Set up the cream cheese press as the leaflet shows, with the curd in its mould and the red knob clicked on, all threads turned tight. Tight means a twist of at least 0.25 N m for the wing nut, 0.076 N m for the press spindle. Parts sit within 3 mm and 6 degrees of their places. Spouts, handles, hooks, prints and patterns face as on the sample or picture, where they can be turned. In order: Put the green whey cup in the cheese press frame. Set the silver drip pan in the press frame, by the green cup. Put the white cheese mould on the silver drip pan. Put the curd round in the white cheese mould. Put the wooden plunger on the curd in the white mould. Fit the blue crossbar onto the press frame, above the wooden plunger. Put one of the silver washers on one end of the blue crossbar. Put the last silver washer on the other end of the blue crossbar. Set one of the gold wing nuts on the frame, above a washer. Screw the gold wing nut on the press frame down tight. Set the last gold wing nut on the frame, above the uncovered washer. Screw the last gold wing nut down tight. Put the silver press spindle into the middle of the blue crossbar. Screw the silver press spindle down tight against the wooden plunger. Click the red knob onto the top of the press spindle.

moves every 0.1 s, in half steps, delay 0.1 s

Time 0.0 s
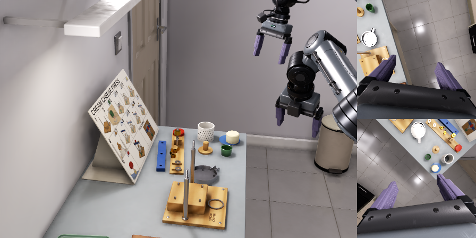C526 R582624631484598491427495569094e667561660 L589644539516594532583505445094e590587442

hold
R500496500 L500496500
R500488500e500488500 L500488500e500488500
R500476500e500474502 L500476500e500474500
R500464500e500462502 L500464500e500462500
R500454500e500456498 L500454500e500456500
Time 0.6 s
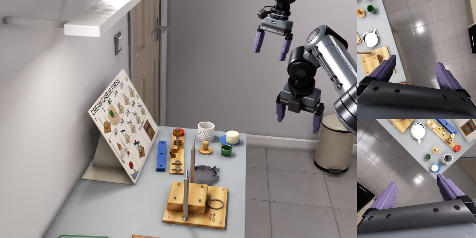C526 R582618631484598491427495569094e667556659 L589639539516594532583505445094e590581442

R500446500e501452494 L500446500e502452500
R500452500e501454496 L500452500e502454500
R500456500e500456498 L500456500e500458500
R500458500e500458500 L500458500e500458500
R500458500e500458500 L500458500e500458500
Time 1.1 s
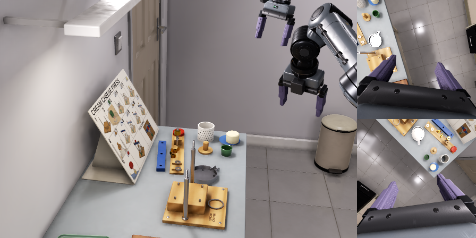C526 R582605631484598491427495569094e667543659 L589625539516594532583505445094e590569442

R500458500e500460500 L500458500e500458500
R500462500e500462502 L500462500e500460500
R500462500e500462502 L500462500e498462500
R500460500e500460500 L500460500e500460500
R500460500e500460500 L500460500e500460500
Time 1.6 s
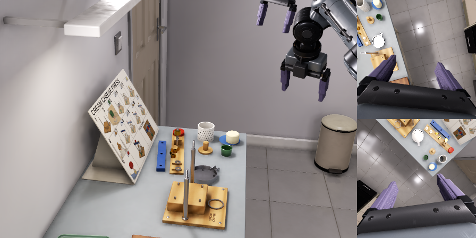C526 R582594631484598491427495569094e667532659 L589614539516594532583505445094e590558442

R500462500e500460500 L500462500e500460500
R500462500e500460500 L500462500e500460500
R500460500e500460500 L500460500e500460500
R500466500e499462504 L500466500e498464500
R500476500e497468507 L500476500e496468499
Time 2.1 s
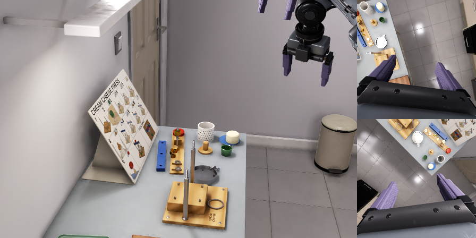C526 R582583631484598491427495569094e667521659 L589604539516594532583505445094e590547442

R500488500 L500488500
hold
hold
hold
hold
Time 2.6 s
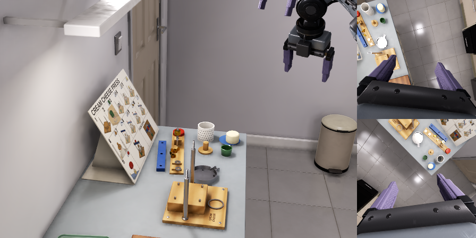C526 R582582631484598491427495569094e667519660 L589602539516594532583505445094e590545442

hold
B505502506
B516506521
B528512539
B539517553
B545519561
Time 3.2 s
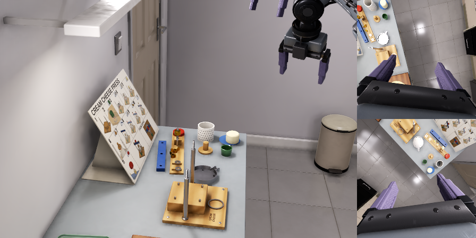C526 R566582621485598489422495562094e643519655 L581602530513594533588505452094e589545431

B545520562
B541518556
B532514543
B519508527
hold
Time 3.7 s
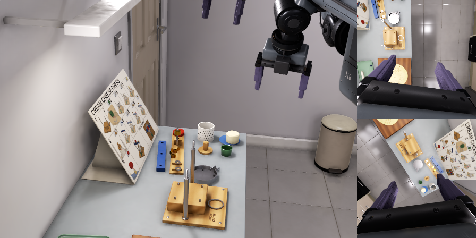C526 R530582591488598487411495546094e602519641 L562602504506594535595505470094e591545411

hold
hold
hold
hold
hold
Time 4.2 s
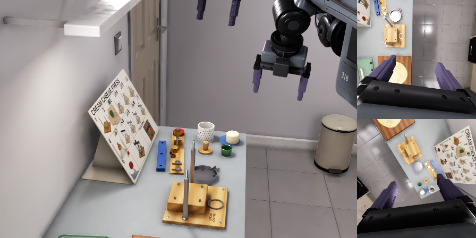C526 R529582590488598486411495545094e603519641 L562602503506594535596505471094e591545411

R498514502498502500500 L496500491500496500500
R497534506494506499497 L492500478500492500500
R494560511490512498500 L485500459500486500500
R491582515486518497494 L480500441500480500500
R492598519484520497500 L477500427500474500500e554502461
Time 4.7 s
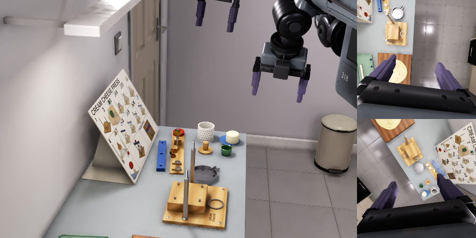C526 R528591592488598482414498551094e600528649 L560602497503594535598505479094e596547406

R494602521484522499496 L479500419500472500500e562498461
R496602522486524499500 L484500422500474500500e562498465
R498602524488524500497 L489500431500478500500e552502471
R501602529490526500500 L493500450500484500500
R504600531489528502497 L495500471498490500500
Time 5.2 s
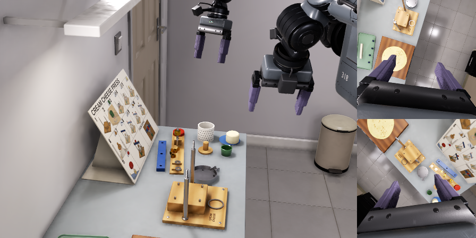C526 R527620598484595472427508568083e599550663 L555602477495593536600505502094e611548397

R506598534491530502500e520620546 L498500487498494500500
R510596534493530503497e523650541
R511580529497526504500e520674526
R510562522499520504500e517674505 L500500500e500498500
R512556523499518504500e524636492
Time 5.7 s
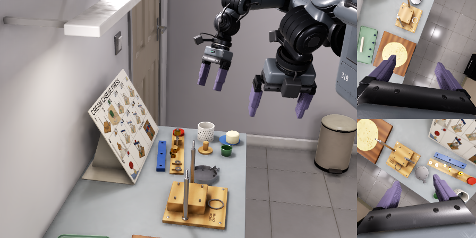C526 R529645606474592471447512584077e604592672 L555603474494594535600504506094e611549396

R515562529501524506497e549600491
R523580541501530506500e573586491
R528582546502534511497e594568489
R530580546504536513500e604546489
R532574547504534513497e609540482
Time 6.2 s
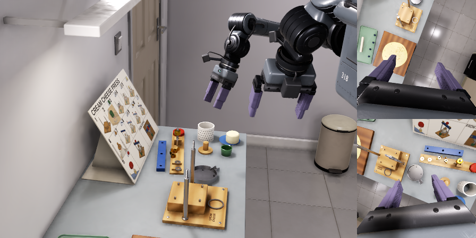C526 R535664615461590480470508595071e624614669 L555602474494594535600504506094e611548396

R534570549503534515500e617556463
R534564545505534517500
R539560544505532517500
R539556544505532519495
R540552546507532520500
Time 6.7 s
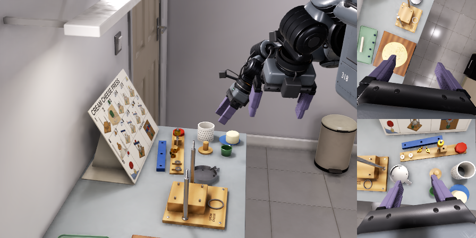C526 R544682628444583498500503600063e658630651 L555602474494594535600504506094e611548396

R541554544507530520500
R537556543506528521500
R526566535507524518500
R510578524504514511500
R492570511503506507497
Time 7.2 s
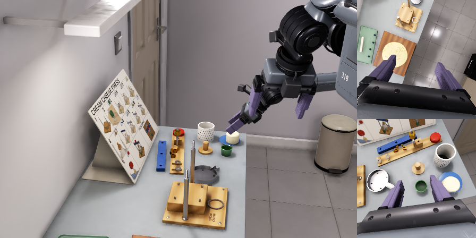C526 R555699639434573518526500597063e678639624 L555602474494594535600504506094e611548396

R487550506
R492530500
hold
R498502500
hold
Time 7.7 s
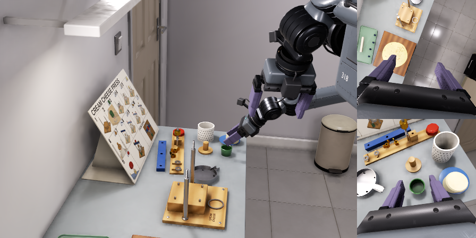C526 R553709641433572520527499596060e675643622 L555602474494594535600504506094e611548396

hold
hold
R496512499
R494524499498500500500
R492532499
R492532500
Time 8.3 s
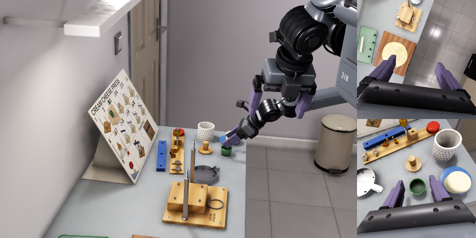C526 R552713640433572519527500596060e673644621 L555602474494594535600504506094e611548396

R494530501e487514492
R496524501e491512492
R498514500e494506497
Re498500500
hold
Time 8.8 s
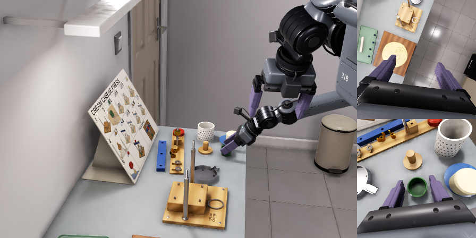C526 R550719641433572519527500596060e671647620 L555602474494594535600504506094e611548396

R500500500500500500484
hold
hold
hold
hold
hold
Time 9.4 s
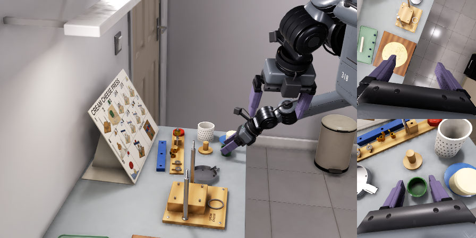C526 R550719641433572519527500596045e671647620 L555602474494594535600504506094e611548396

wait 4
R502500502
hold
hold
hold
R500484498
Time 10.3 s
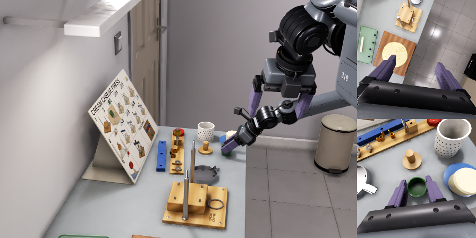C526 R551719641433572519527500596045e671646620 L555602474494594535600504506094e611548396

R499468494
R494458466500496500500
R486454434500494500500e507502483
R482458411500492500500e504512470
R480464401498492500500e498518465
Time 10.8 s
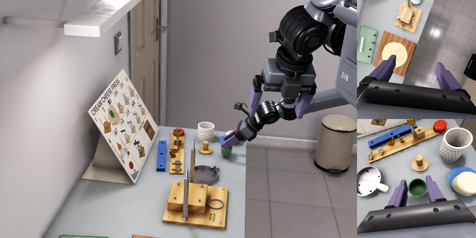C526 R549709631433572517524500597045e673646618 L555602474494594535600504506094e611548396

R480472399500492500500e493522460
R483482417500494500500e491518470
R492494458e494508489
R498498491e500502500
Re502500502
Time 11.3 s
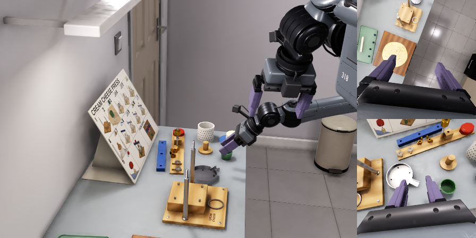C526 R545704612432572513520500598044e671650612 L555602474494594535600504506094e611548396

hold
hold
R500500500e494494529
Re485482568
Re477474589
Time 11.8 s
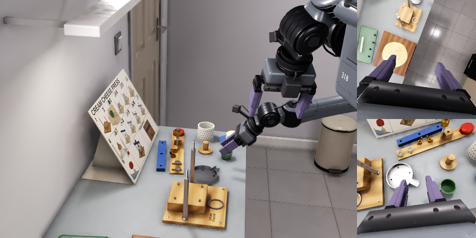C526 R545704612432572513520500598044e670648619 L555602474494594535600504506094e611548396

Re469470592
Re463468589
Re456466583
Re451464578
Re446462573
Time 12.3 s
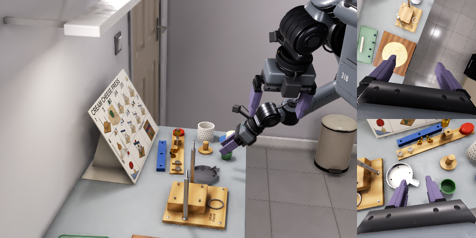C526 R545704612432572513520500598044e660639643 L555602474494594535600504506094e611548396

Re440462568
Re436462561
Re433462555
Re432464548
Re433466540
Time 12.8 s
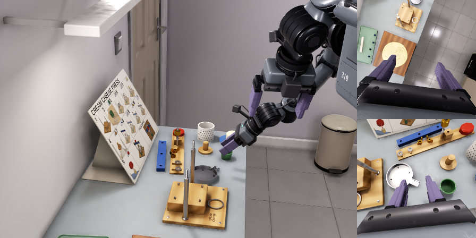C526 R545704612432572513520500598044e642629659 L555602474494594535600504506094e611548396

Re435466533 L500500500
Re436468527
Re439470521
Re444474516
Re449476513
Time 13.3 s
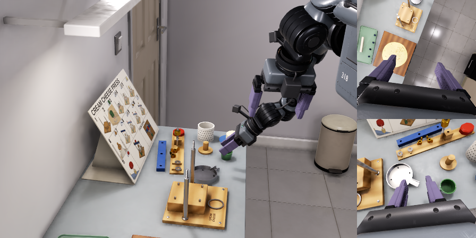C526 R545704612432572513520500598044e626620666 L555602474494594535600504506094e611548396

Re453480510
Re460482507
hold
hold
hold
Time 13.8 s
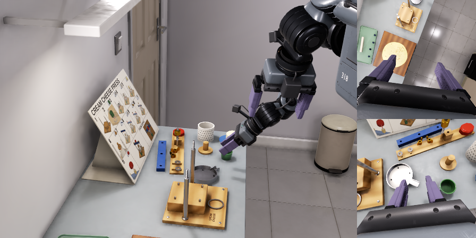C526 R545704612432572513520500598044e618617667 L555602474494594535600504506094e611548396

R504500511500504498503
R506500523498508498507
R511500539499512496500
R517502552500516492512
R520502557498518491500
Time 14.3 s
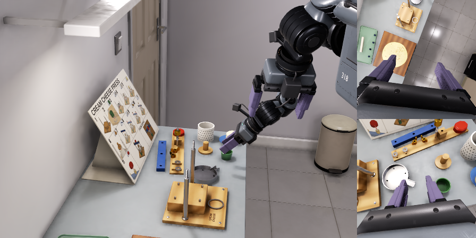C526 R547704618435574518527500596056e616609670 L555602474494594535600504506094e611548396

R518502558498518491505
R516510554498518491500
R513518549498518491500
R509522530497514493500
R502522513499508496500
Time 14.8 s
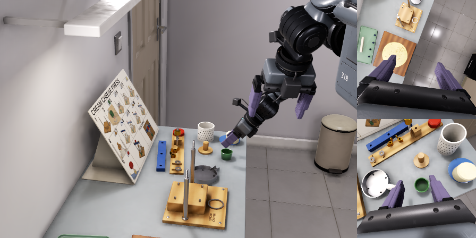C526 R551707633445579526542500591061e611598672 L555602474494594535600504506094e611548396

R500516500
hold
hold
hold
hold
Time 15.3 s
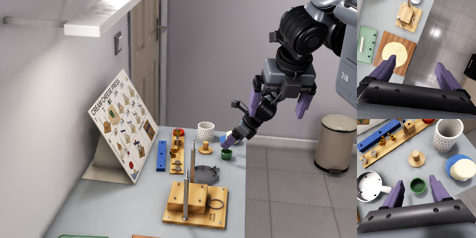C526 R551710633447580527544500590061e612600672 L555602474494594535600504506094e611548396

hold
R498512502
R496526501
R496534499498502500500
R496534501
R495528503
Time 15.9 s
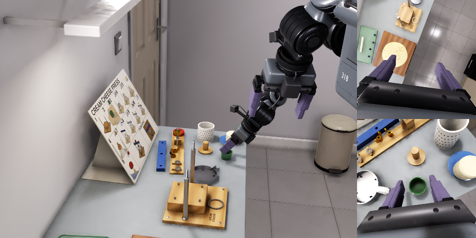C526 R550716633447580527545500589061e614607670 L555602474494594535600504506094e611548396

R498524502
R498514502
hold
hold
R500500500500500500482
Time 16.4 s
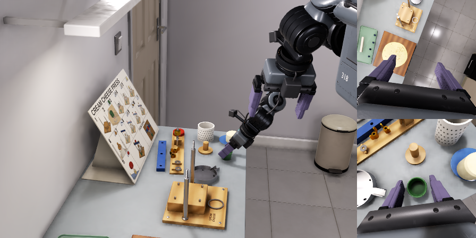C526 R550719634447580527545500589061e615610670 L555602474494594535600504506094e611548396

hold
hold
hold
hold
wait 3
R500486500
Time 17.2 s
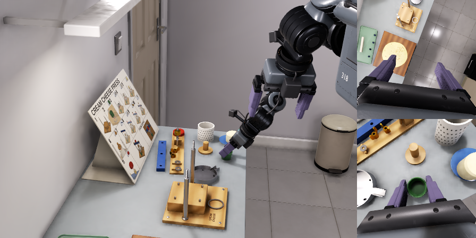C526 R550719634447580527545500589045e616610670 L555602474494594535600504506094e611548396

R499472494500498500500
R493458472500496502500
R490454445500494500500
R486456424500490500500
R480464411500488500500
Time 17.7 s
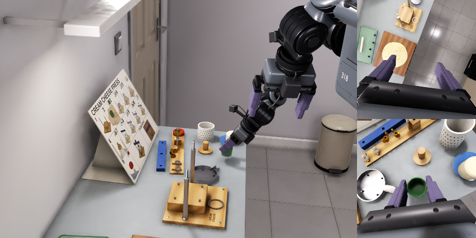C526 R548710626446580525542500591045e614608670 L555602474494594535600504506094e611548396

R480472403500488500500
R480478401500488500500
R480486401500488500500
R480492401500488500500
R478498400500490502500
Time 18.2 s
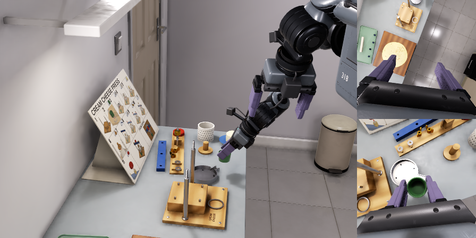C526 R543704599443580518531500595045e610628660 L555603474494594535600504506094e611548396

R478502400500490502500
R478504400500488500500
R480508401500488500500
R482514401500488500500
R482516403500488500500
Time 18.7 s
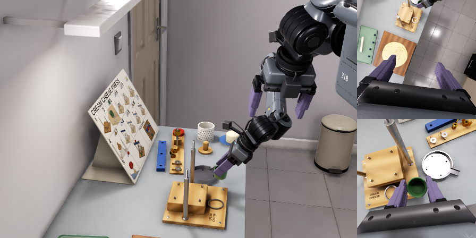C526 R537705571441580512520500598045e587640642 L555603474494594535600504506094e611548396

R484522412500490500500e480544431
R488526424500490500500
R493528452
R497526483500496500500
R500516498
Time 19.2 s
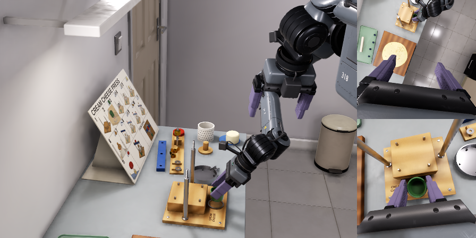C526 R534712552440580508513500599045e586649629 L555602474494594535600504506094e611548396

R502506500
hold
hold
hold
hold
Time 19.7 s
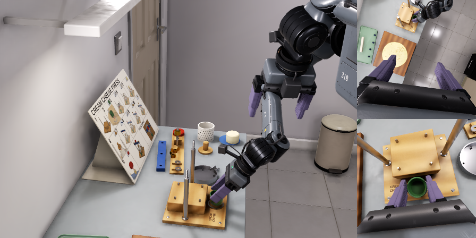C526 R534713552440580507512500599045e587649629 L555602474494594535600504506094e611548396

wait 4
R498500500
hold
hold
hold
R500504500
R500508502500502498500
R500514502
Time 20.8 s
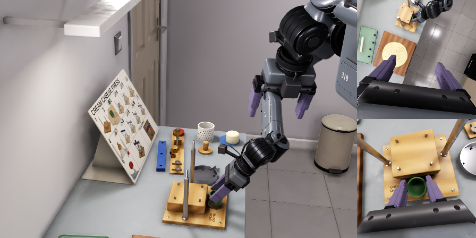C526 R533714552441580507512500599045e588650629 L555602474494594535600504506094e611548396

R500516500500500500513
R500510500
hold
hold
hold
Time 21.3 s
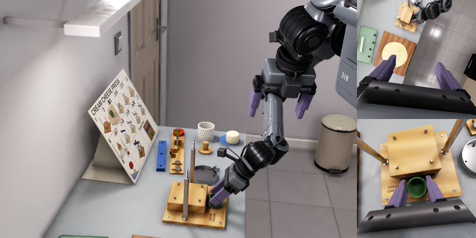C526 R533716552441580507512500599055e589651629 L555602474494594535600504506094e611548396

hold
hold
hold
R502488500
R506474503500496500497
R507464520500488500500
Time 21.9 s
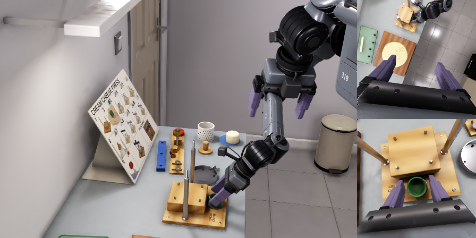C526 R534713553441580507511500599058e588649630 L555602474494594535600504506094e611548396

R508464542500480500500
R509478563498474502500
R508492575498470502493
R510498579500466502500
R507498581500466502496
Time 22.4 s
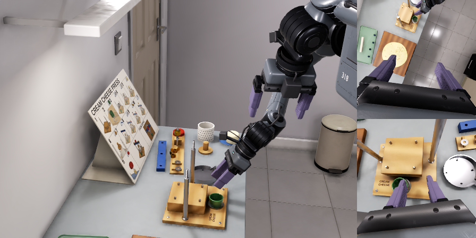C526 R536708569440580491486500599048e607639652 L555603474494594535600504506094e611548396

R507500581498466502500
R509500581498466500496
R509500581500466500500
R509500581500464502497
R509500581498464502500
